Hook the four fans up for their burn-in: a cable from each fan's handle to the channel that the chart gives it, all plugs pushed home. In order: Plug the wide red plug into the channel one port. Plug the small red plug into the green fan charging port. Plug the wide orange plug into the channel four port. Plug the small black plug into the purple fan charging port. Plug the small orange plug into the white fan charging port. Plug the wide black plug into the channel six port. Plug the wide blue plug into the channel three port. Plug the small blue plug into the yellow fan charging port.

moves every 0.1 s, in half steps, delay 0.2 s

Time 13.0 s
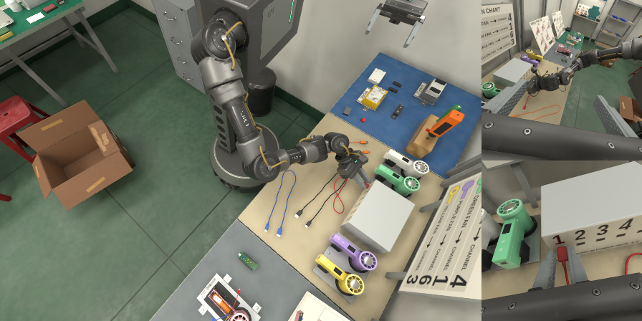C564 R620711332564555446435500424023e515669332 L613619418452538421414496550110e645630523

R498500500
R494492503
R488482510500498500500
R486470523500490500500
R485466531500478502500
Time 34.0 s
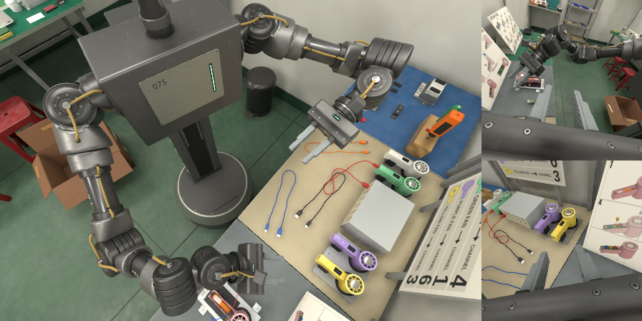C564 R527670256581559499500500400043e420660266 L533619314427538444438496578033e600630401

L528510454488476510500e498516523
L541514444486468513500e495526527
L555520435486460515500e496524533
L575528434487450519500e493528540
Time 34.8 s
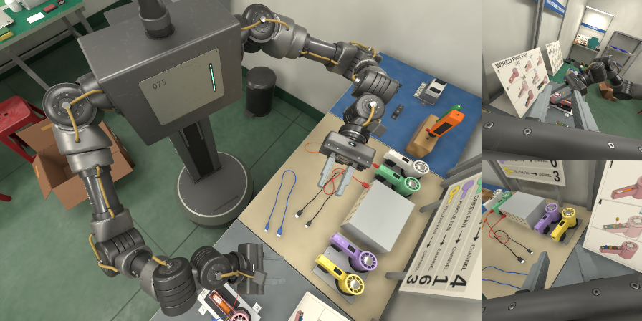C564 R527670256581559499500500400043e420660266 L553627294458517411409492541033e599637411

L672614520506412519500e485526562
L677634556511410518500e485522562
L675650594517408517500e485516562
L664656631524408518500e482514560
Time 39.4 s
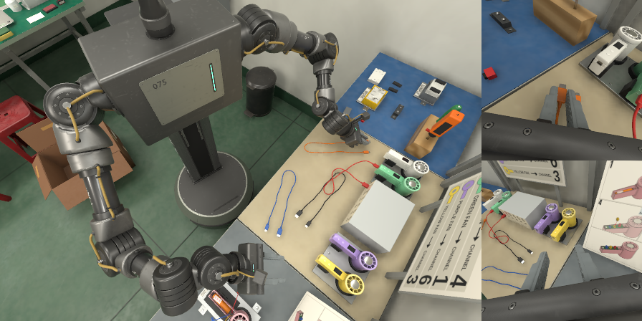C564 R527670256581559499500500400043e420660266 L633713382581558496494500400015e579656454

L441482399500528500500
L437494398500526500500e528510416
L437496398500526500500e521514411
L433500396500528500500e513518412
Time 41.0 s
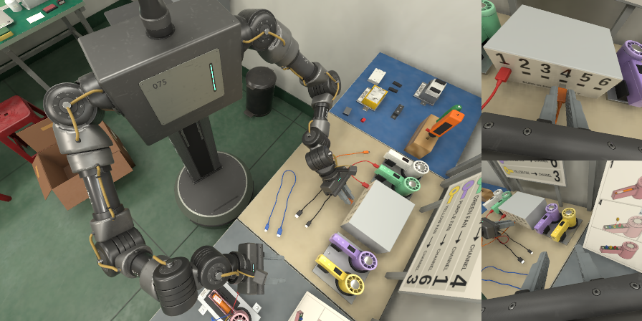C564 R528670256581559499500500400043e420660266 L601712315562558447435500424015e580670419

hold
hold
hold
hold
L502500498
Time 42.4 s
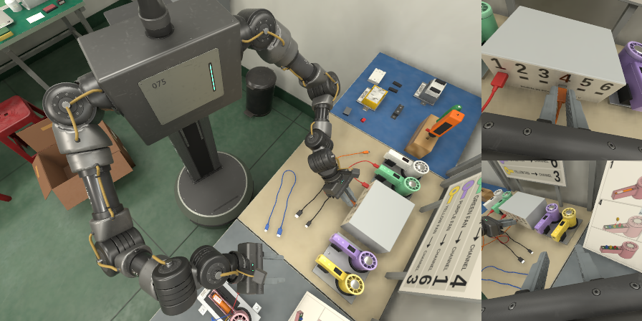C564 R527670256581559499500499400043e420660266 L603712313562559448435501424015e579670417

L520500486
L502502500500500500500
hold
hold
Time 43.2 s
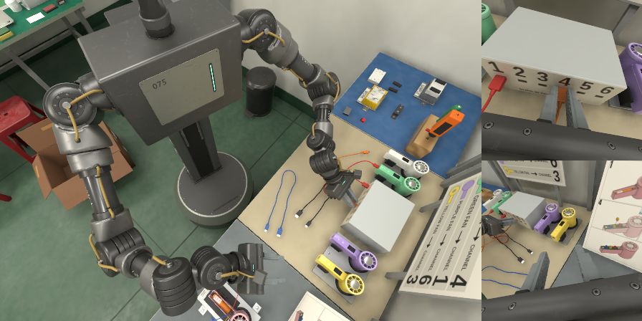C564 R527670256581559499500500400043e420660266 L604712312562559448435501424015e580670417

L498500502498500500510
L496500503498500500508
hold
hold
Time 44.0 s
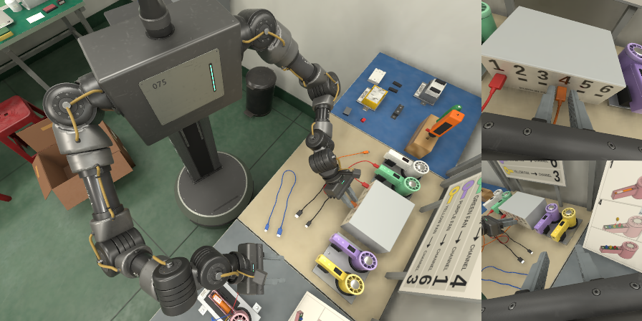C564 R527670256581559499500500400043e420660266 L604712312562558448435500424023e580670417

L460464501500526498500
L451472488500546500500
L451486478500558500503
L451496474500566500500
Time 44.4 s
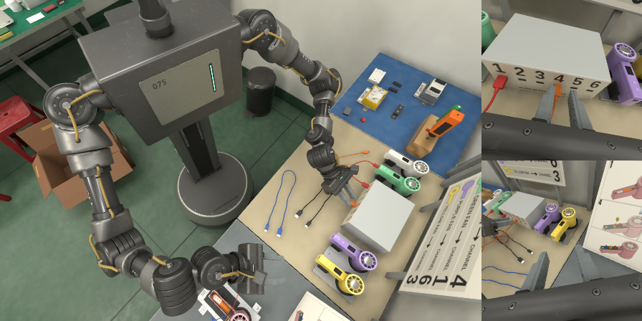C564 R527670256581559499500500400043e420660266 L599707313558558443430500429023e581668421

L451500476500568502500
L454502480500568502500
L454508482502568502500
L452510480500568502500
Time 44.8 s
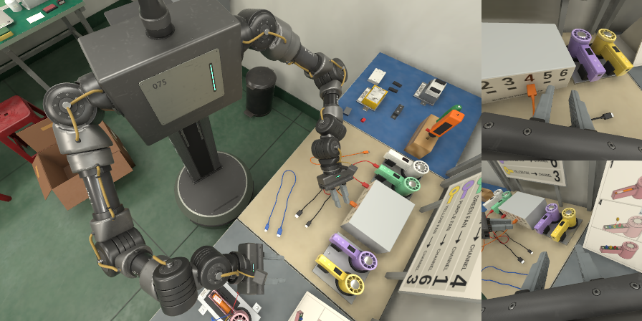C564 R527670256581559499500500400043e420660266 L589704309530558424407501464026e586662426

L450514481500568502500
L448518481500568502503
L448522483500568502500
L450524483500566500500
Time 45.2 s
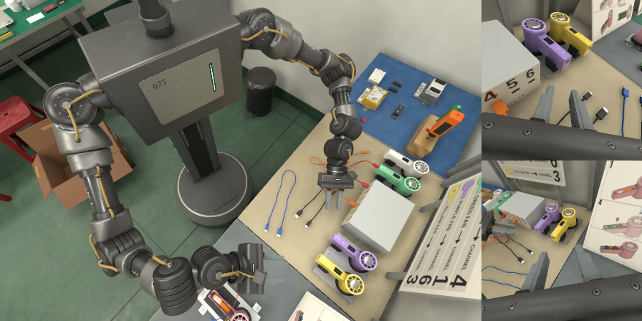C564 R527670256581559499500500400043e420660266 L580706305492558419400500510026e590656423

L452526484500562500500
L463522488500548500500
L477514494500530502500
hold
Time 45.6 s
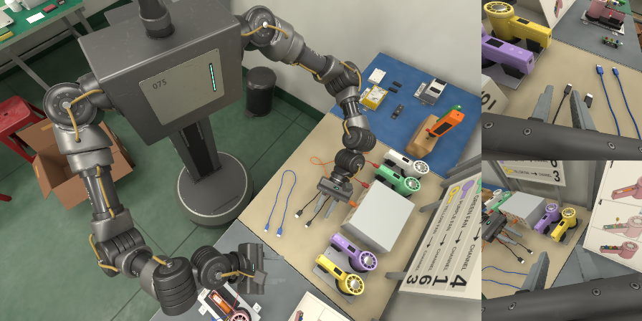C564 R527670256581559499500500400043e420660266 L570711301457558431415500553029e591654409

L496500501502506500500
L500500502
L500500500500500500500
hold
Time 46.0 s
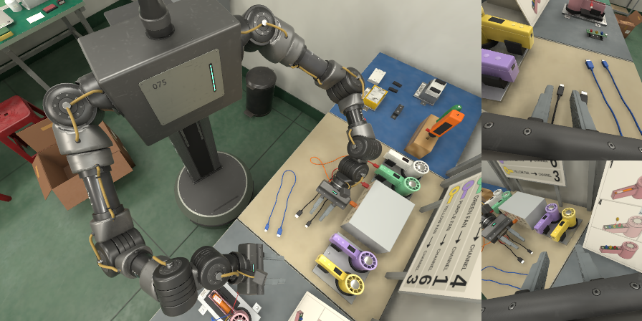C564 R527670256581559499500500400043e420660266 L567713300447558437423500564029e591654403

hold
L495506495
L490514490
L480526481500502500500
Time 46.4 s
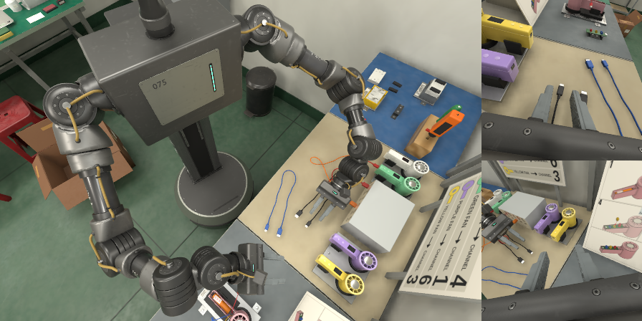C564 R527670256581559499500500400043e420660266 L567713300447558437423500564029e591654403

L477534476
L480532479
L488524488
L495516495
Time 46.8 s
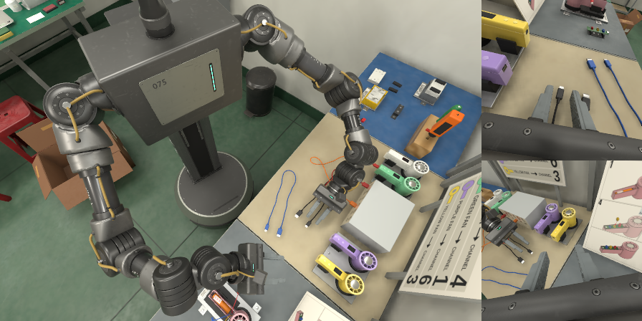C564 R527670256581559499500500400043e420660266 L563718297447558438424500565029e589656398

L497512496
L500508498
L498506498500500500471
hold
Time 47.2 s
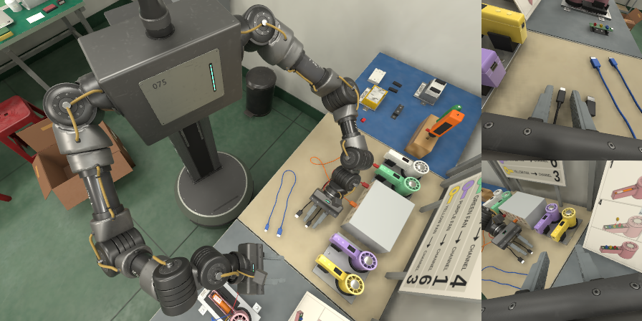C564 R527670256581559499500500400043e420660266 L562722295447558438424500565029e587658396

hold
hold
hold
hold
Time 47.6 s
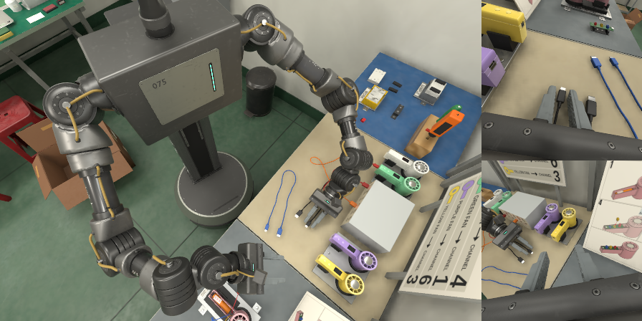C564 R527670256581559499500500400043e420660266 L562722295447557438424500565014e587658396

L498502500
L498490500
L500478500500496500500
L505466495500476498500
L509468492500454498500
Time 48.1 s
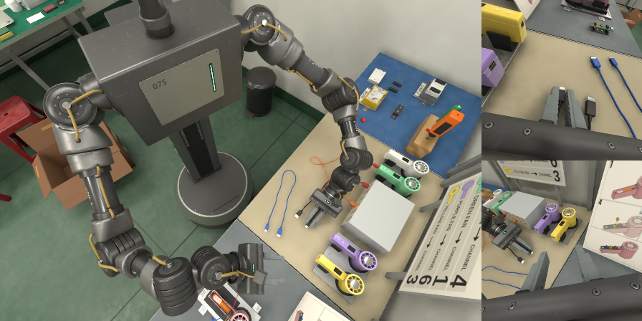C564 R527670256581559499500500400043e420660266 L562721295447558438424499565011e587658396

L511464492498438500500
L515462491498432500500
L515460491498432500500
L512462490500432500500
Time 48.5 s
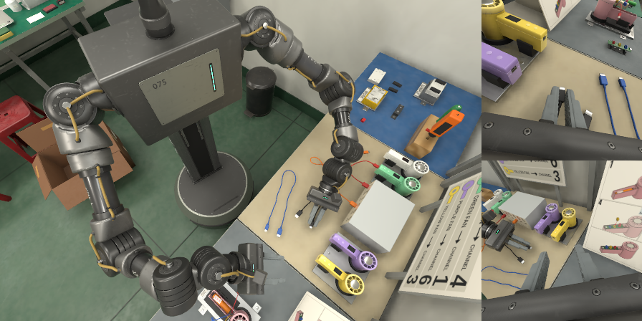C564 R527670256581559499500500400043e420660266 L564714294470558424407500537011e587661406

L510470488500432500500
L510478488498432500500
L510488486498432498500
L511494484500432498500
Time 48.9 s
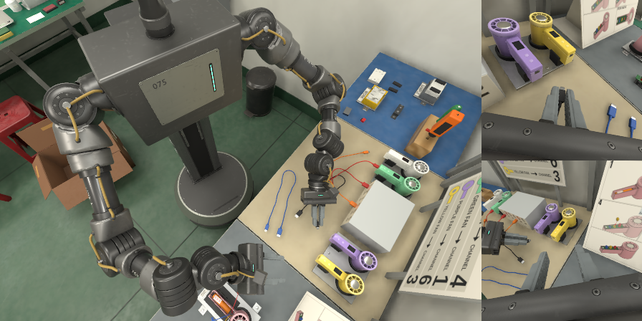C564 R527670256581559499500500400043e420660266 L566707292508558419400500491011e582667411

L513506483502436500500e456532427
L520514486502438500500e488492401
L525514490500444498500
L527514491500448498500
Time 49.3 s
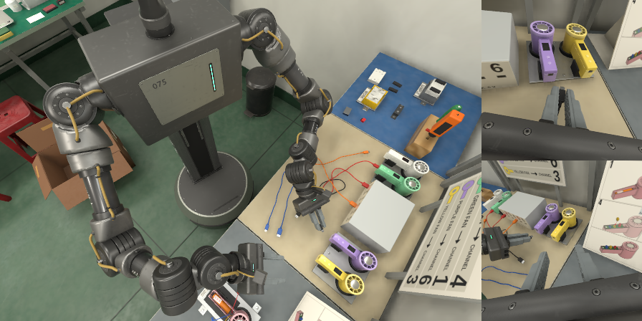C564 R527670256581559499500500400043e420660266 L569707289542558430415499448011e572677402

L525510490502464498500
L520504486502482498500
L512502490502494498500
hold
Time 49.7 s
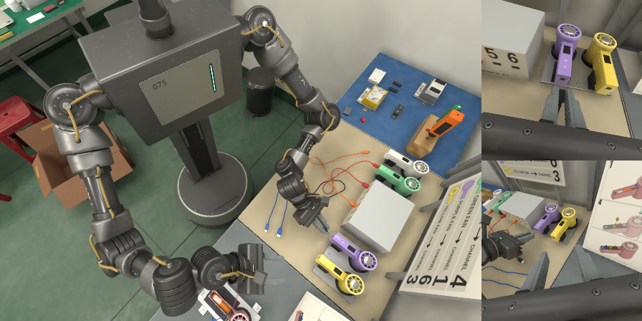C564 R527670255581559499500500400043e420660266 L574710287561558447435500424011e572671382

hold
hold
hold
L504498497
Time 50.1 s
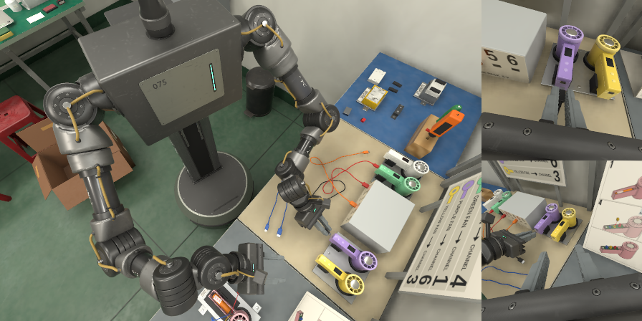C564 R527670256581559499500500400043e420660266 L575710286563558448436500423011e571671380

L508500497
L509500494
L509500492
L508498490
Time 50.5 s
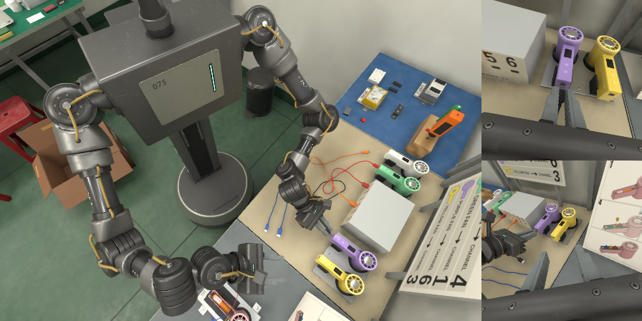C564 R527670256581559499500500400043e420660266 L576710286563558448436500423011e571671381

L509500492
L511500492
L512500490
L516500487
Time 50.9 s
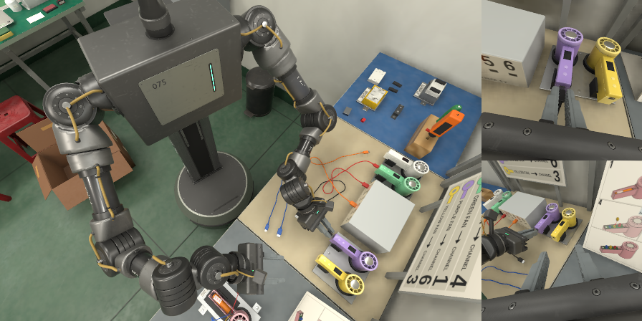C564 R527670256581559499500500400043e420660266 L577710285562558448436500424011e570673381

L518500487498500498500
L520502484
L518502485
L504500499500500500500
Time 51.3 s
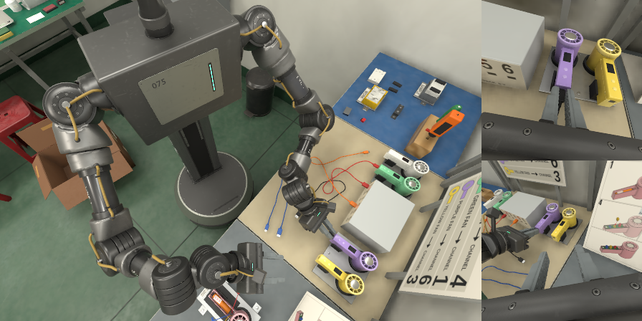C564 R527670256581559499500499400043e420660266 L578710284562559448435500424011e569674382

hold
L502504498
L502500498498500498500
hold
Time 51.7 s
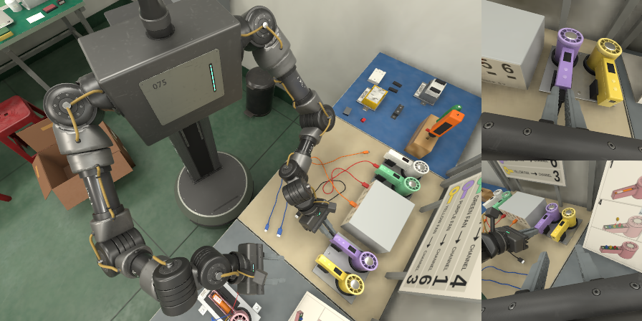C564 R527670256581559499500500400043e420660266 L578710284562559448435500424011e569674382

hold
L500500500
L496500503500500498510
L496500503500500498507
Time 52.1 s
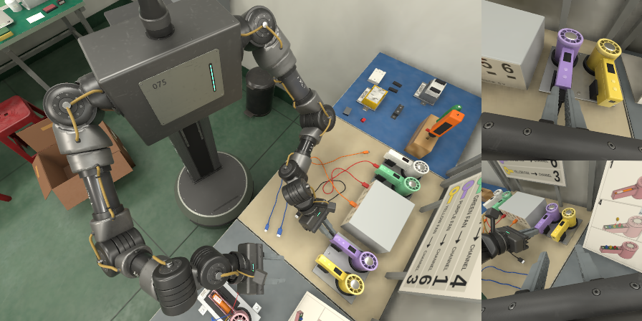C564 R527670256581559499500500400043e420660266 L578710284562558448436500423011e569673382

hold
hold
L498498502
L495490505
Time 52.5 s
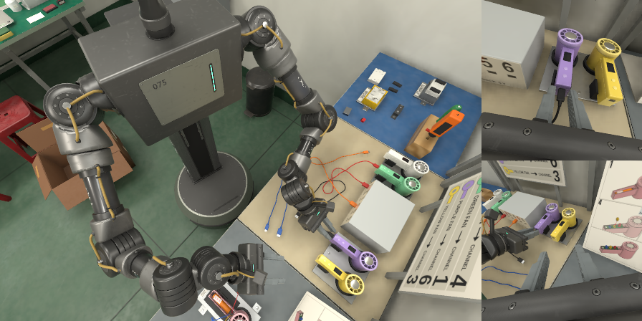C564 R527670256581559499500500400043e420660266 L577710284563558448436500423021e570672381

L492480512
L493468530500496500500
L503464552500492500500
L530474576500484500500
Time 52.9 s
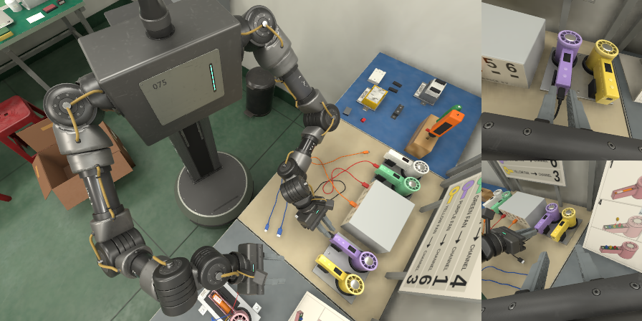C564 R527670256581559499500500400043e420660266 L576707286563558447436500423018e572671381

L555488594500478500503
L569496603500476500500
L570496605500474502505e552428531
L570498605502474502500e546438541
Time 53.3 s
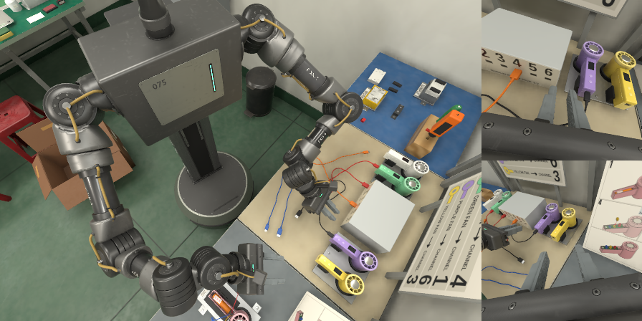C564 R527670256581559499500500400043e420660266 L583703301568557454444500417019e584655380

L569498603502474500500e539448546
L567502604502474500500e532460555
L567506604500474500500e528470564
L568512606500474500500e523484581
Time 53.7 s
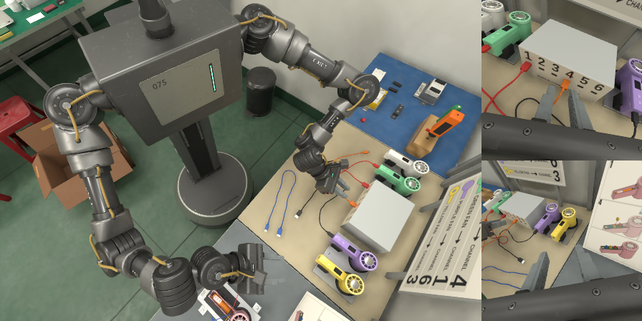C564 R527670256581559500500500400043e420660266 L597702322575557467459500409023e594642388

L567516602500474500503e513500585
L565518602500476500500e507506582
L565522602500476500504e498518580
L562528599500476500500e487534588
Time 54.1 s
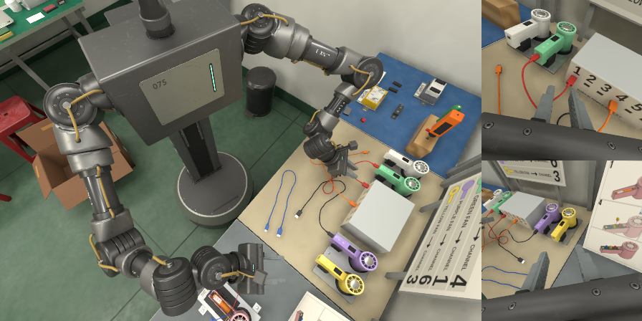C564 R527670256581559499500500400043e420660266 L610705343580557480476500403026e598638403

L562530597500476500500e475550596
L557528589500478500500e465556598
L550522576500482498500e461556586
L538516554500486498500
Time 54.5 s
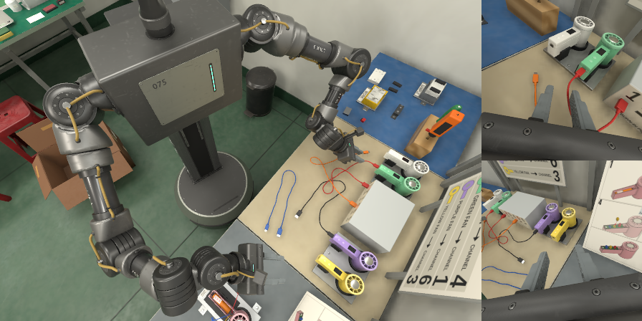C564 R527671256581559499500500400043e420660266 L622710363581558494492500400028e596645421

L524510534502492498500
L513504514500496500500
hold
hold
